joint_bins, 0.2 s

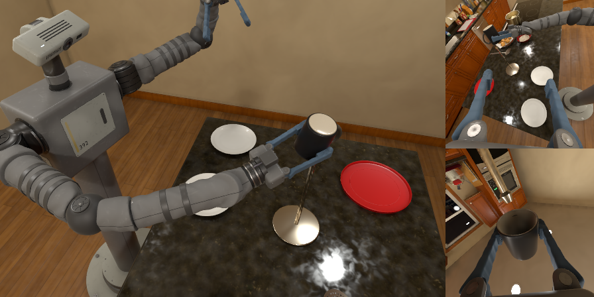R joints 89 9 -80 53 -143 -16 -110, 803 138 407, 55 79 27, -84 51 21, 77. L joints 105 70 -36 95 -109 129 -77, 416 365 523, 55 -58 -60, -84 -37 -40, 124. Camera 899 -477 922, -37 63 -69, 86 51 0

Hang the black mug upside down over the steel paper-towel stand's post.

131 120 119 112 139 113 113 139 128 128 128 128 128 128 128 255
